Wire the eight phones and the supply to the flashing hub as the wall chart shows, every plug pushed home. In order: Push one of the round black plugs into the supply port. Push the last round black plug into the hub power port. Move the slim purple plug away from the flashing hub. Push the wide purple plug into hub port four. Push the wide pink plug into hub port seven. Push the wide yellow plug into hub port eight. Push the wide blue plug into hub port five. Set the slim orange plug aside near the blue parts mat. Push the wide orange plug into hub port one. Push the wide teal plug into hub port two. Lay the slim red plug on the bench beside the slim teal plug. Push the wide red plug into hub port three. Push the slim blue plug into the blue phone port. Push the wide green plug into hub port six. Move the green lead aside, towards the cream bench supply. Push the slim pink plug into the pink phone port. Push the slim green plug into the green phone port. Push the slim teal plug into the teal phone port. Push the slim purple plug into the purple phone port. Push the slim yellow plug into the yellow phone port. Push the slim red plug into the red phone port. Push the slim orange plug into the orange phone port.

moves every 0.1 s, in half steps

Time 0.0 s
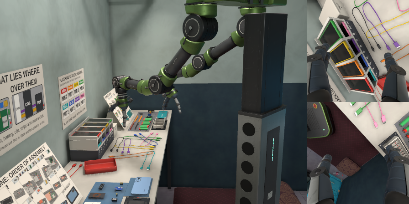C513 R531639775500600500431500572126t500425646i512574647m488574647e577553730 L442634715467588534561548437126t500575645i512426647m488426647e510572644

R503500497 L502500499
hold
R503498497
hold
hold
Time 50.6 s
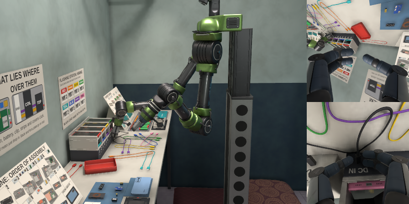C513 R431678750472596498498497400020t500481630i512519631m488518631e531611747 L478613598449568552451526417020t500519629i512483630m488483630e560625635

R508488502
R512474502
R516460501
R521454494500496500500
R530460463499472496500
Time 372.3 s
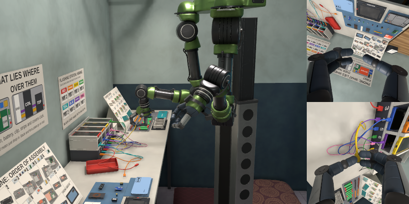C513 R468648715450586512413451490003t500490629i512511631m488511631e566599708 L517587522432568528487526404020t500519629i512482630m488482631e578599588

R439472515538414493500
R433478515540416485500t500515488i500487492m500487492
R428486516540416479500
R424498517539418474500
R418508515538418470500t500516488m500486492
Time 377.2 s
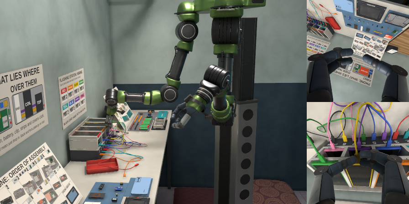C513 R427650722480597511490509401005t500489629i512512631m488510631e523596706 L517587522432568528487526404020t500519629i512482630m488482631e578599588

Rt500494500i500505500m500508500
hold
Rt500497500m500509501
hold
Rm500508502
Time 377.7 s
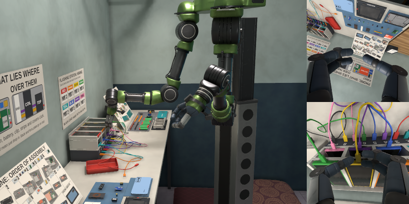C513 R428650723480597511489509401016t500483629i512517631m488514629e523596706 L517587522432568528487526404020t500519629i512482630m488482631e578599588

R502504499495500503500m500508502
R508508500486500506500m500508503
R510512501483500507500m500508503
R510514503m500504502
R506510502m500497500
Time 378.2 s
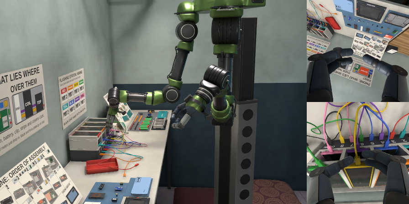C513 R429652722476597503489500401020t500483629i512517631m488522632e526597707 L517587522432568528487526404020t500519629i512482630m488482631e578599588

Rm500495499
Rm500495499
Rt500504500i500495499m500495499
Rm500494499
Rt500504501i500494500
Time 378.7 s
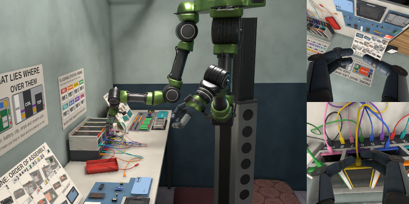C513 R429652722476597503489500401011t500486629i512513630m488514630e526597707 L517587522432568528487526404020t500519629i512482630m488482631e578599588

Rt500505500i500495500m500495500
Rt500499500i500495500m500500501
Rt500499500i500495500
Rt500504497i500497498m500497498
Rt500512493i500494495m500491495
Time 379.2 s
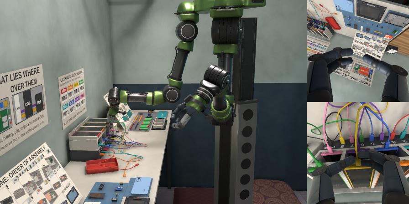C513 R429652722476597503489500401007t500487629i512509631m488513631e526597707 L517587522432568528487526404020t500519629i512482630m488482631e578599588

Rt500518488i500490492m500487492
Rt500517488i500488492m500487492
Ri500488493
R502502501498500499500t500515490m500487493
R502502501499500498500
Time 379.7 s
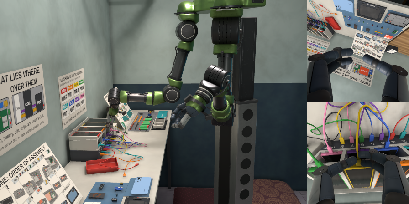C513 R429652722477597502489500401004t500490627i512509630m488512630e526597707 L517587522432568528487526404020t500519629i512482630m488482631e578599588

hold
R499500502
R498500501501500498500
R495502503
R491502502499500498500
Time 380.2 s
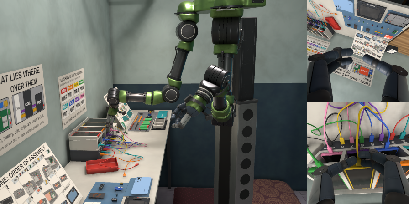C513 R429652722479598502489500401004t500490627i512509630m488512630e525597707 L517587522432568528487526404020t500519629i512482630m488482631e578599588

R487502502
R482500503
R480500502
R482500503
R484502506
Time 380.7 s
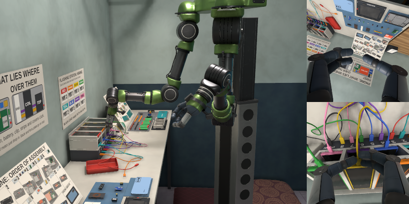C513 R428651723480598502489499401004t500490627i512509630m488513630e523597707 L517587522432568528487526404020t500519629i512482630m488482631e578599587

R484506504
R487506502
R494506500
R500506500
R502506501
hold
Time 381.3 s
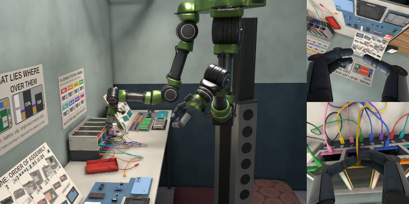C513 R428651723479598501489499401004t500490627i512509630m488512630e524597707 L517587522432568528487526404020t500519629i512482630m488482631e578599587

hold
hold
hold
hold
Rt500510494i500493496m500491496
Rt500500499i500502499m500499499
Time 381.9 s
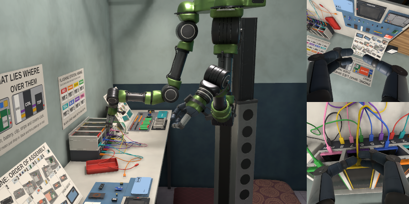C513 R428652722479598501489499401004t500490628i512509630m488512630e524597707 L517587522432568528487526404020t500519629i512482630m488482631e578599588

Rt500493502i500508501m500504501
Rt500491502i500508500m500505501
Rt500492502i500507501m500505501
Rt500496501i500503500m500505501
Rt500499500m500505501
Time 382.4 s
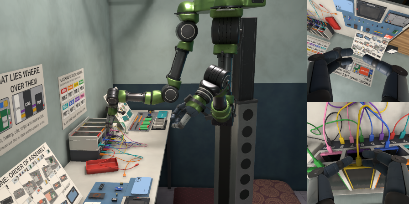C513 R428652723479598502489499401020t500480630i512518631m488517630e524597707 L517587522432568528487526404020t500519629i512482630m488482631e578599588

R502498501t500501500
R506488500
R513474498
R517460499m500499500
R521454494499504502500
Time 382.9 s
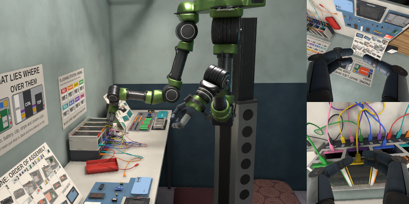C513 R430647722479598502489499401020t500481630i512518631m488519631e526597707 L517587522432568528487526404020t500519629i512482630m488482631e578599588

R530464469490522514500t500499500
R542478437478544525500
R555494414469558533500
R560502403465564533500
R563510402464564529500
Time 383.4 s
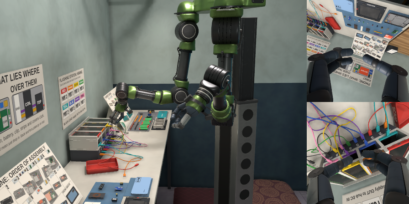C513 R440643706458591496457476413021t500480630i512518631m488519631e538600706 L517587522432568528487526404020t500519629i512482630m488482631e578599588

R561518401462564522500
R561524401462562516500
R559528401461562511500
R559532401461562503500
R557536400461562497500
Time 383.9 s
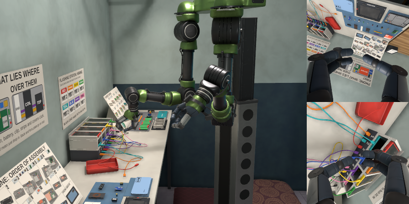C513 R452648683446584495427451453021t500480630i512518631m488518631e550600708 L517587522432568528487526404020t500519629i512482630m488482631e578599588

R556540402464562489500
R553542401466564481500
R550548402471568471500
R548554402477570460500
R542560408486570448500
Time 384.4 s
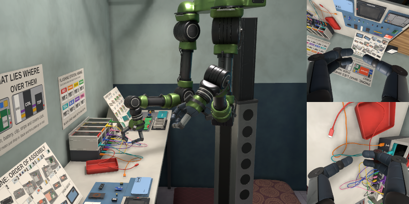C513 R464658661462593502408462507021t500480630i512518631m488518631e545600705 L517587522432568528487526404020t500519629i512482630m488482631e578599588

R537564417494566442500
R528566433502564436500
R524566449507560435500
R516554467506548445500
R512538481505534462500
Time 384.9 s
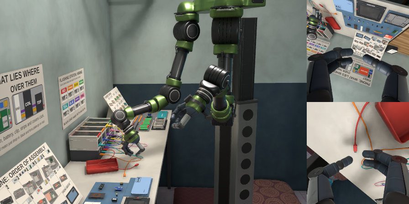C513 R471672649510599512413503549021t500480630i512518631m488518631e524596693 L517588522432568528487526404020t500519629i512482630m488482631e578599588

R507522492502520478500
R505512497502512488500
R502506499500506494500
hold
hold
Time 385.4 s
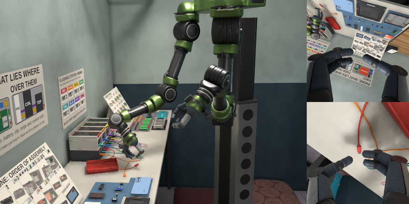C513 R472674648519597512417509556021t500480630i512518631m488518631e518593690 L517587522432568528487526404020t500519629i512482630m488482631e578599588

hold
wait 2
R507520506
R511536512
R511548512
R506548508
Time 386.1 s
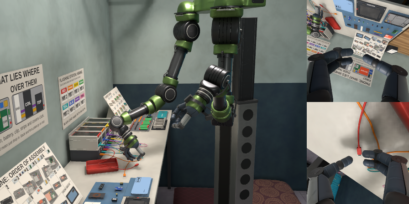C513 R473679649519597512417509555021t500480630i512518631m488518631e517593690 L517587522432568528487526404020t500519629i512482630m488482631e578599588

R503540505
R501532502
R502522501
R500514500
R502508501
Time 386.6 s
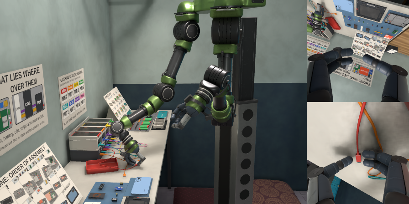C513 R473685649519597512417509555021t500480630i512518631m488518631e514591688 L517587522432568528487526404020t500519629i512482630m488482631e578599588

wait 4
Ri500501501
hold
hold
hold
R501502504500502500500t500504500i500496501m500496500
Rt500505500i500495500m500495500
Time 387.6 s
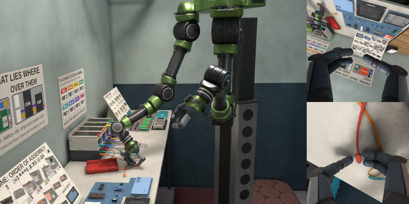C513 R473685649519597512418509556017t500482630i512516631m488517631e514591688 L517587522432568528487526404020t500519629i512482630m488482631e578599588

Rt500505500i500495500m500495500
Rt500505500i500495500m500495500
Rt500505500i500495500m500495500
Rt500505500i500495500m500495500
Rt500500499i500500499m500495500
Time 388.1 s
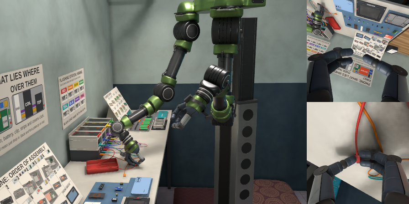C513 R473685649519597512418509556005t500488630i512511631m488510631e514591689 L517587522432568528487526404020t500519629i512482630m488482631e578599588

Rt500503498i500498498m500498498
Rt500504498i500497498m500497498
Rt500504498m500498498
Rt500504498m500497498
Ri500496498
R500502500t500505498m500496498
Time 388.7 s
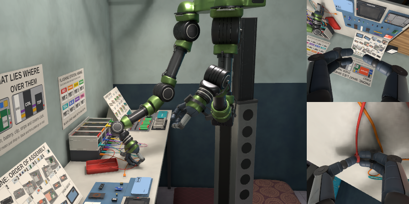C513 R473685649519597512418509556004t500489629i512511630m488510631e514591689 L517587522432568528487526404020t500519629i512482630m488482631e578599588

R500498500t500505497i500495497
R498490499t500506497
R497476497i500495498m500495497
R493464494499496502500t500507496i500494498m500494497
R489454488495474515500i500494497m500494496
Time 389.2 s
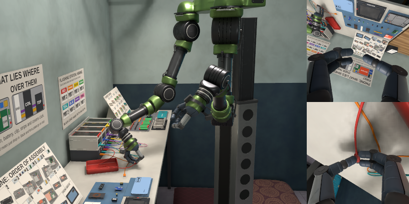C513 R472680648518598512417508555003t500489629i512510630m488510631e516592689 L517587522432568528487526404020t500519629i512482630m488482631e578599588

R486448485491450531500t500508495m500493496
R484442483489432543500
R482436484491426550500t500509494i500493496
R480432490493422552500
R476432497495422553500t500510493i500492495m500492495
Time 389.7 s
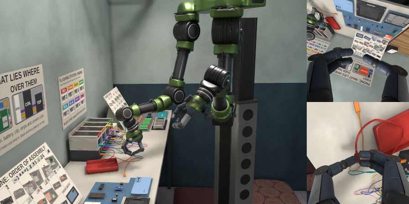C513 R467666644478597504403478505003t500489629i512510630m488510631e529597693 L517587522432568528487526404020t500519629i512482630m488482631e578599588

R472432508502420551500
R467434519508420548500t500511492i500491495m500491495
R462436530516418543500
R455438539525418535500t500512492
R448442547536420525500
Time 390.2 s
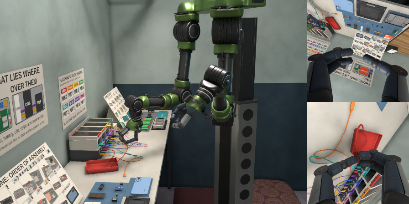C513 R457651649450586488431452445003t500489629i512510630m488510631e540600700 L517587522432568528487526404020t500519629i512482630m488482631e578599588

R439450557545424518500t500513490i500490494m500490494
R428462566553428503500
R419474574557434490500t500514490i500489494m500489494
R406498583559442472500
R401520587556450458500t500515489i500488493m500488493
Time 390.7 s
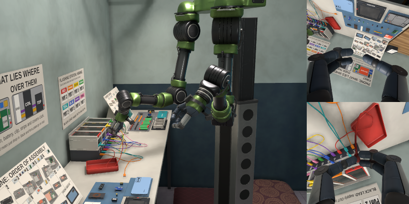C513 R440645665460592498472486405003t500490629i512510630m488510631e533598697 L517587522432568528487526404020t500519629i512482630m488482631e578599588

R414530577544460457500
R439528559531472466500
R466522538517482478500t500516488i500487492m500487492
R483514522510490488500
R495506511504496495500 L505500504
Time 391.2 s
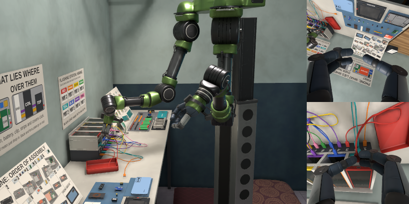C513 R429650676480597511489509401003t500490629i512510630m488510631e516593691 L517587522432568528487526404020t500519629i512482630m488482631e578599588

hold
hold
hold
hold
hold
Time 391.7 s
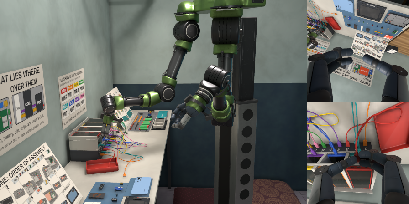C513 R429650676480597511489509401003t500490629i512510630m488510631e515592691 L517588522432568528487526404020t500519629i512482630m488482631e578599588

hold
R491502503
R480504504
R476504503
R479502502
R484502504
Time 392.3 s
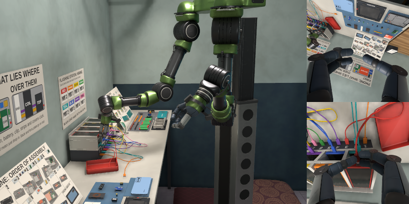C513 R425650676480597511489509401003t500490629i512510630m488510631e512591690 L517587522432568528487526404020t500519629i512482630m488482631e578599588

R489500503
R493500504
R493500502
R491500503
R491500503
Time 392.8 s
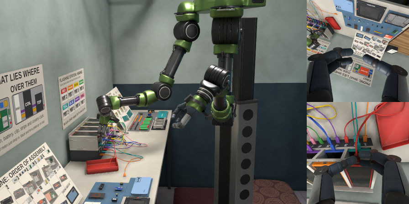C513 R423650676480597511489509401003t500490629i512510630m488510631e510590689 L517587522432568528487526404020t500519629i512482630m488482631e578599588

R491498503
hold
hold
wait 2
R489498503
R486498504
